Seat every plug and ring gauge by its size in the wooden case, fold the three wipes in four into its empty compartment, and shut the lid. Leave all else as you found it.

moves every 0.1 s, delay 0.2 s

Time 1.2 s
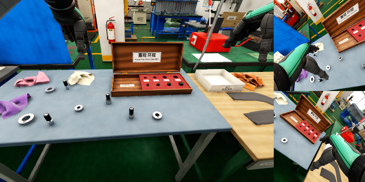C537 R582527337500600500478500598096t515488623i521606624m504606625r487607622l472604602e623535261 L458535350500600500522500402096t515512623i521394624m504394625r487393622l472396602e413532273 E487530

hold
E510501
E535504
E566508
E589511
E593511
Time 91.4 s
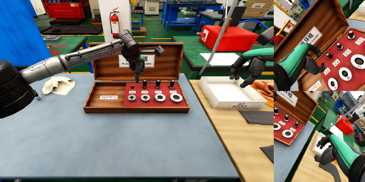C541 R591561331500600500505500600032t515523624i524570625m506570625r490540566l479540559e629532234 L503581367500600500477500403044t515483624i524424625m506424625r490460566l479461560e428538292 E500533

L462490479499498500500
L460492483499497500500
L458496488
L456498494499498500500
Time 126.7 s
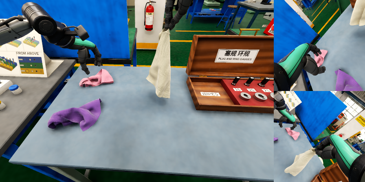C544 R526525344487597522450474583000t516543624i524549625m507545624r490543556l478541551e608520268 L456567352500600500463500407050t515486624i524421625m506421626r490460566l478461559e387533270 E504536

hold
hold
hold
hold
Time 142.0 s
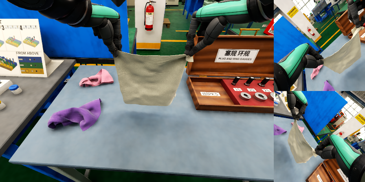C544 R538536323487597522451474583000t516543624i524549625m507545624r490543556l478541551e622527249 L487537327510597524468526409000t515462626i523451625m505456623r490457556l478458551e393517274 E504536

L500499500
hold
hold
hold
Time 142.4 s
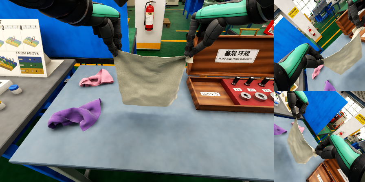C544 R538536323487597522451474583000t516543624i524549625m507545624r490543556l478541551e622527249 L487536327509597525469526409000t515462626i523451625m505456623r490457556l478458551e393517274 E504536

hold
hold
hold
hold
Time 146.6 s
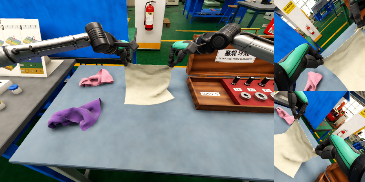C544 R541572365487597522451474583000t516543624i524549625m507545624r490543556l478541551e610539267 L490572370509597525468526409000t515462626i523451625m505456623r490457556l478458551e406531287 E504536

R501502516 L501501519
R502502516 L501501519
R502502516 L500501519
R501503516 L500501519
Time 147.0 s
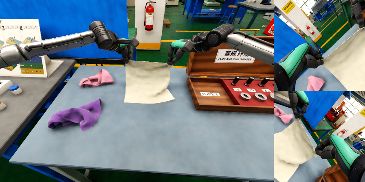C544 R542573372487597522451474583000t516543624i524549625m507545624r490543556l478541551e606540271 L490573378509597524468526409000t515462626i523451625m505456623r490457556l478458551e411531290 E504536

R502503516 L501501519
R502502515 L500501519
R501501513 L500501517
R501501510 L500500512
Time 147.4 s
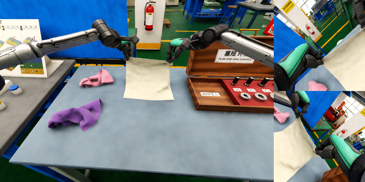C544 R543575380487597522451474583000t516543624i524549625m507545624r490543556l478541551e601541276 L491574387509597524468526409000t515462626i523450625m505456623r490457556l478458551e417532293 E504536

R501500506 L500500508
hold
hold
hold
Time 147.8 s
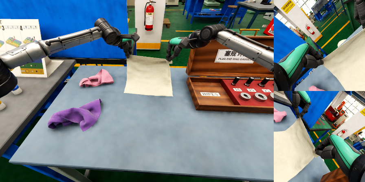C544 R543576384487597522451474583000t516543624i524550626m507545624r490543556l478541551e597541278 L491574393509597525468526409000t515462626i523450625m505456623r490457556l478458551e422533295 E504536

hold
R501502499 L499501498
R500504498501500501500 L499504496501500500500
R500508495503500502500 L499507491503500499500e489501496
R500511492504501502500 L498510487504500499500
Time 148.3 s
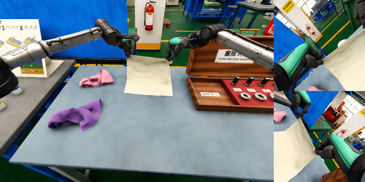C544 R543576384487597522451474583000t516543624i524550626m507545624r490543556l478541551e597541278 L491574393509596525469526409000t515462626i523450625m505456623r490457556l478458551e421533295 E504536

R500514490504501502500e513504490 L498511485504500499500
R500514490504501502500 L497513484504500499500
R500514489504502502500 L497513484504500499500
R500513488504502502500 L498512484504500498500i498509496
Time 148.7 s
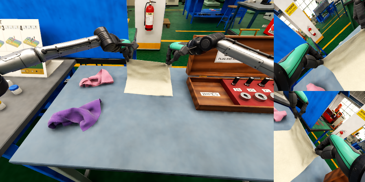C544 R543580382484595527452468582000t516543624i524550626m507545624r490543556l478541551e602543275 L490578388510595530469531410000t515462626i523450625m505456623r490457556l478458551e416535292 E504536

R500512486503501502500 L498511483504500499500
R500511484503501502500 L498511482504501499500
R500510484504501502500 L498511483504501499500
R499510484504501502500 L498511483504500499500
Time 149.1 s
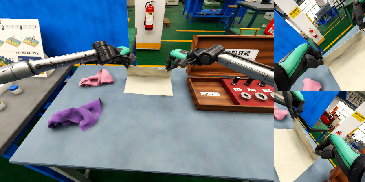C544 R542586376482593533455462581000t516543624i524550626m507545624r490543556l478541551e607546270 L489583381512593536470538412000t516462626i523450625m505456623r490457556l478458551e409539289 E504536

R499510485503501502500 L498511483503500499500
R500510485503501502500 L499511484503500499500e491507492
R500510486504501502500 L498511485504500499500e491507492
R500510487503501502500 L499511485503500499500
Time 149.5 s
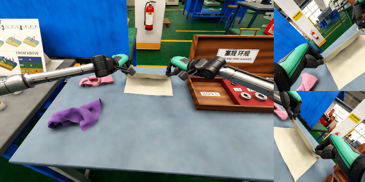C544 R542590370480590539458457580000t516543624i524550626m507545624r490543556l478541551e611550264 L489588373514590541470543415000t516462626i523451625m505456623r490457556l478458551e404544285 E504536

R500509489502501501500 L498511487502500499500
R500508490502500501500 L498510489503500499500
R500509490502500501500 L498511489503500499500
R500509490503501502500 L499510489502500499500
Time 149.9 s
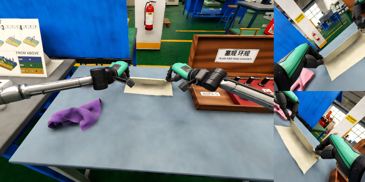C544 R542594364479588543460452578000t516543624i524550626m507545624r490543556l478541551e613555258 L488593367515588545471548417000t516462626i523450625m505456623r490457556l478458551e401548282 E504536

R499509490 L499509489502500499500
R500509490502501501500 L499510489503500500500
R500508490503501501500 L498510490503500500500
R500507491 L498509491502500499500
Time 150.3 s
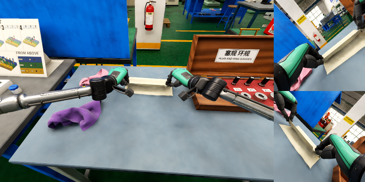C544 R541598360477586546462449577000t517544624i524550626m507545624r490543556l478541551e614560254 L488597363517586548472551419000t516462626i523450625m505457623r490457556l478458551e399552279 E504536

R500505494501500501500 L499506492501500499500
R500503496501500501500 L499504495501500500500
L499502498
hold
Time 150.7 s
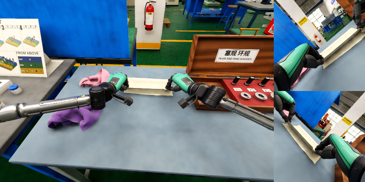C544 R541601357476584549463446576000t517544624i524551626m507545624r490543556l478541551e615564250 L487601359518584551472554420000t516462626i523450625m505457623r490457556l478458551e397555276 E504536

L500500500
hold
R501500500t501520491 Lt501477491i498507497
Rt500511495i498494498m499499498r500499502l500500501 Lt501485495i500500499m501498500r500501502l500501501
Rt499495499i501507500m500512501r500498506l500499503 Lt500501498i501491501m502485502r500501504l500501503
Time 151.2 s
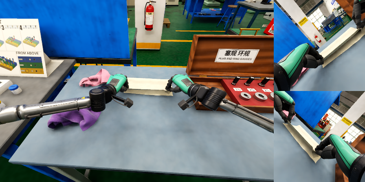C544 R541602356476584549463445575000t517544624i524551626m507545624r490543556l478541551e615565249 L487602358517584551472554421000t516462626i523450625m505457623r490457556l478458551e397555276 E504536

Rt498482501i501516501m501519502r500497507l501498507 Lt499511498i501483500m501478502r500503507l501502507
Rt498482501i500517500m500520502r500499507l500499504 Lt499515499i500482499m501480501r500502507
Li500487498m500488500r500501505
Ri499505499r500500502l500500502 Lt500505500i500494499m500495500l500500502
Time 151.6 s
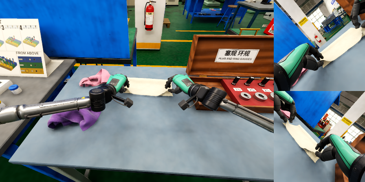C544 R541602356476584549463445575011t516534624i525560626m507560625r490540562l479540556e615565249 L487602358517584551472554421012t515467624i524440627m506439625r490460562l479461556e397555276 E504536

Rt500498500r500500502 Li500499500r500500502
Lr500500501l500500501
Rl500500501
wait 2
R500499498t500497500i500503500m500503500l501499501 L500499498t500503500i500497500m500497500
R501498496 L499499497
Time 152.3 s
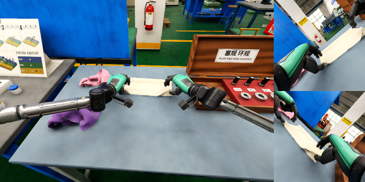C544 R541602356476584549463445575028t515525624i524568625m507568626r490540566l478540559e615564249 L487602358517584551472554421029t515475624i524432625m506431625r490460566l479461559e397555276 E504536

R503497492 L498498495t500502500
R503496488 L497497492
R504496486 L497497490
R505496486 L496496489
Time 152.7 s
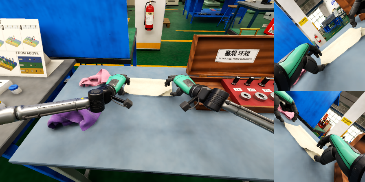C544 R542601354476584549463445575033t515523624i524571625m507571626r490540566l479539560e616564248 L487601357517584551472554421034t515478624i524429625m506428625r490460566l479461559e397555275 E504536

R505494488499498499500 L495495489e493493495
R505492491497496497500 L495494489499501500500
R507488495495492496500 L492490490497502501500
R507485498494489495500 L490486491495502502500
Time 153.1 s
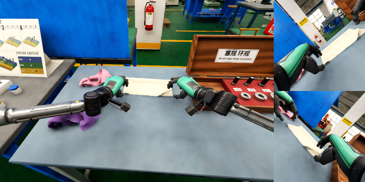C544 R544599348476585548461447575034t515522624i524571625m507571626r490540566l479539560e619561243 L485599352518584552472554421034t515478624i524429625m506428625r490460566l479461559e394554273 E504536

R508483500493489494500 L487480493493503503500
R509483501492489493500 L484475495491504504500
R508482501492488494500e500472510 L483472495489505504500
R507481501493487494500e499481508 L483471494489505505500
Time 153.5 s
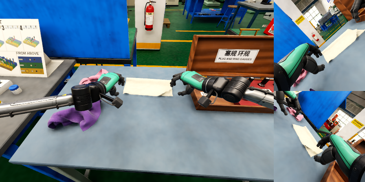C544 R548593347477590536447457573034t515522624i524571625m507571626r490540566l479539560e622547246 L480593348516589544467547418034t515478624i524429625m506428625r490460566l479461559e389547269 E504536

R507481500493486494500 L482471494489505505500
R506481500492486494500 L483472495489505504500
R506481501493488494500 L485474495490504504500
R506483501493489494500 L486477495491504504500
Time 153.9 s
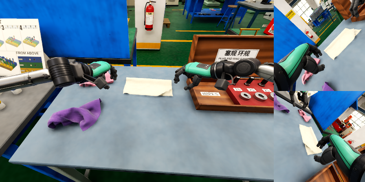C544 R551585347480596522430471565034t515522624i524571625m507571626r490540566l479539560e622538250 L472580346512595528458531415034t515478624i524429625m506428625r490460566l479461559e384537265 E504536

R505488500495491496500 L490484496493503502500
R503492500497494498500 L494490498495502501500
R501496500 L497495499
R501498500499500499500
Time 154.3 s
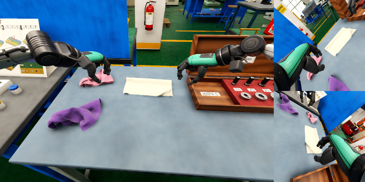C544 R554579347485598511419481556034t515522624i524571625m507571626r490540566l479539560e619537255 L466572344509598517453519414034t515478624i524429625m506428625r490460566l479461559e383532262 E504536

hold
R500500500500500500500
hold
hold
hold
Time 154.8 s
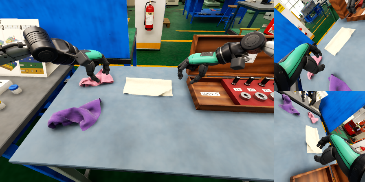C544 R554579347486598510418483555034t515522624i524571625m507571626r490540566l479539560e619536256 L466571343509598515452518414034t515478624i524429625m506428625r490460566l479461559e383532262 E504536

hold
B502497500
B508487500
B516476500
B519471500
B516476499
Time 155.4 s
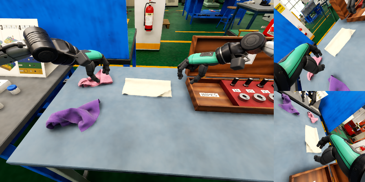C544 R555578347486599510418483555034t515522624i524571625m507571626r490540566l479539560e619537257 L466571344510598516452518414034t515478624i524429625m506428625r490460566l479461559e383532263 E504536

B508488499
hold
R491494495
hold
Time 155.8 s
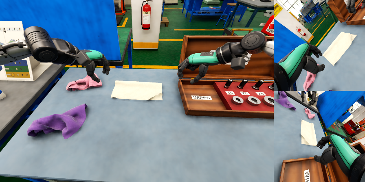C544 R554580347485598509419482555034t515522624i524571625m507571626r490540566l479539560e616536255 L466571343508599515452517414034t515478624i524429625m506428625r490460566l479461559e380531261 E504536

hold
hold
hold
hold
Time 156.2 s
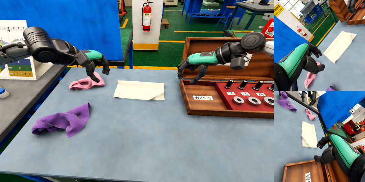C544 R554579347486598510418483555034t515522624i524571625m507571626r490540566l479539560e619536256 L466571343509598515452518414034t515478624i524429625m506428625r490460566l479461559e382532262 E504536

hold
hold
R495501502500498499500t500498500i500502500m500502500
R488503504499496499500t500492500i500508500m500508500
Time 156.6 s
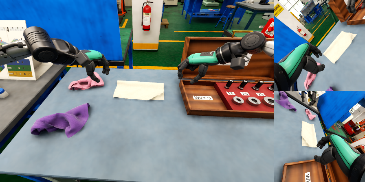C544 R554579347486598510418483555034t515522624i524571625m507571626r490540566l479539560e619536257 L466571343509598515452518414034t515478624i524429625m506428625r490460566l479461559e383532263 E504536

R475504507499493498500t500491500i500509500m500509500
R465505510499490496500
R459507512498488495500
R457507512498487495500e466499534
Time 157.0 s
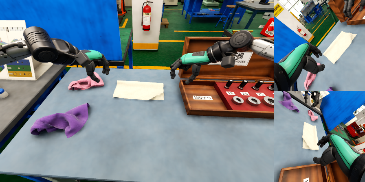C544 R546580349487599508414485549049t515515624i524579625m507579626r490540566l479539560e615537261 L466571343509598515452518414034t515478624i524429625m506428625r490460566l479461559e382532262 E504536

R457508512498487495500e462498533
R457507512499487495500e458499531
R458508511499487495500e455501528
R460508511499488496500e454501524
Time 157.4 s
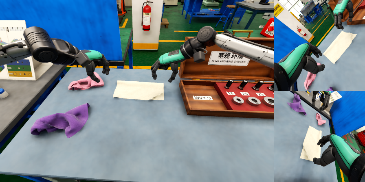C544 R528584355494600502405494531052t515513624i524580625m507581626r490540566l479539560e600537276 L466571343509598515452518414034t515478624i524429625m506428625r490460566l479461559e383532262 E504536

R465512509499491497500
R471514507500493498500
R477516505500495499500
R481516504501497500500
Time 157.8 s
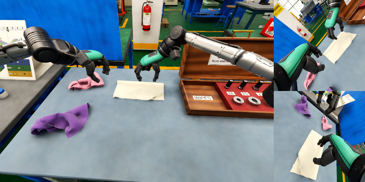C544 R512588359500600499401500515052t515513624i524580625m507581626r490540566l479539560e581538287 L466571343509598515452518414034t515478624i524429625m506428625r490460566l479461559e383532262 E504536

R486512503501498500500
R492508502
R497503501
R499500500
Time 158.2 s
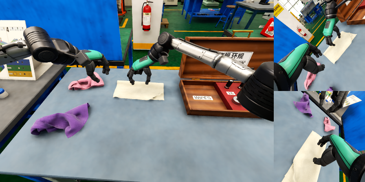C544 R505594361500600500401500511052t515513624i524580625m507581626r490540566l479539560e570541289 L466571343509598515452518414034t515478624i524429625m506428625r490460566l479461559e383532262 E504536

hold
hold
R500502500
R500506500
R501510500
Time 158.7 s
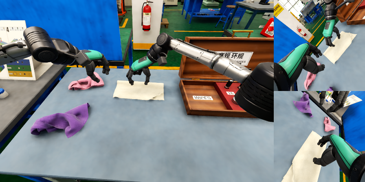C544 R504595361500600500401500511052t515513624i524580625m507581626r490540566l479539560e569542290 L466571343509598515452518414034t515478624i524429625m506428625r490460566l479461559e383532262 E504536

R501512501
R500514501
R500514501
R500511500
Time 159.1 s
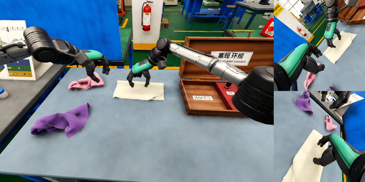C544 R504600361500600500401500511052t515513624i524580625m507581626r490540566l479539560e568543289 L466571343509598515452518414034t515478624i524429625m506428625r490460566l479461559e383532262 E504536

R500509500
R500506500
R500505500
R500504500
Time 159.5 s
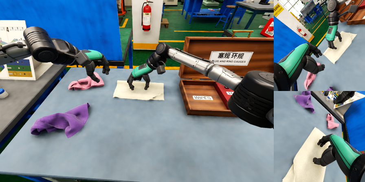C544 R504605361500600500401500511052t515513624i524580625m507581626r490540566l479539560e567546289 L466571343509598515452518414034t515478624i524429625m506428625r490460566l479461559e383532262 E504536

R500504500
R500504499
hold
hold
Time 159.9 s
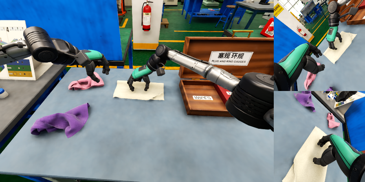C544 R504606361500600500401500511052t515513624i524580625m507580625r490540566l479539560e566547289 L466571343509598515452518414034t515478624i524429625m506428625r490460566l479461559e383532262 E504536

R500502500
hold
Rm499501500
Rt500504500i500497500m500497500
Rt500506500i500495500m500495500
hold
Rt500505500i500496500m500495500
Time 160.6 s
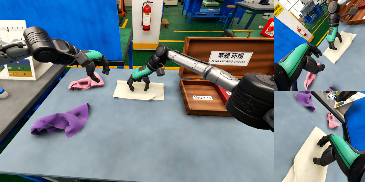C544 R504607362500600500401500511050t515514624i524579625m506579625r490540566l479539560e566547289 L466571343509598515452518414034t515478624i524429625m506428625r490460566l479461559e383532263 E504536

Rt500504500i500495500m500495500
Rt500504500m500495500
Rt500505500i500496500m500495500
Rt500505500i500496500m500495500
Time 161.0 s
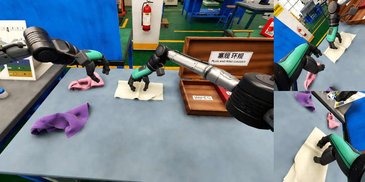C544 R504606362500600500401500511039t515518625i524573625m506572625r490540566l479539560e566547289 L466571343509598515452518414034t515478624i524429625m506428625r490460566l479461559e383532263 E504536

Rt500505500i500496500m500495500
Rt500505500i500496500m500495500
Rt500506500i500496500m500495500
Rt500506500i500496500m500495500
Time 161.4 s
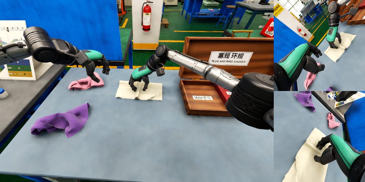C544 R504606362501600500401501511030t515522625i524568625m506566625r490540566l479539560e566547289 L466571343509598515452518414034t515478624i524429625m506428625r490460566l479461559e383532263 E504536

Rt501506500i500496500m500495500
Rt501506500i500496500m500495500
Rt501506499i500496500m500495500
Rt500507499i500495500m500495500
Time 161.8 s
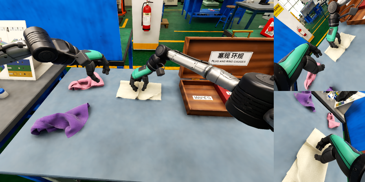C544 R504606362501600500401501511019t515528625i524563625m506560625r490540566l479539560e566547289 L466571343509598515452518414034t515478624i524429625m506428625r490460566l479461559e383532263 E504536

Ri500495500m500495500
Rt500504500i500495500m500495500
Rt500504500i500495500m500495500
Rt500504500i500495500m500495500
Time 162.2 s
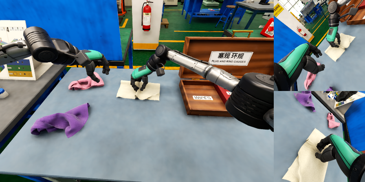C544 R504606362500600500401500511006t515534624i524557625m506554625r490540566l479539560e566547289 L466571343509598515452518414034t515478624i524429625m506428625r490460566l479461559e383532262 E504536

Rt500505500i500495500m500495500
Ri500494499m500498499
Rt500504499i500496499m499498499
Rt501511497i499496499m499494498r500500499l500500499
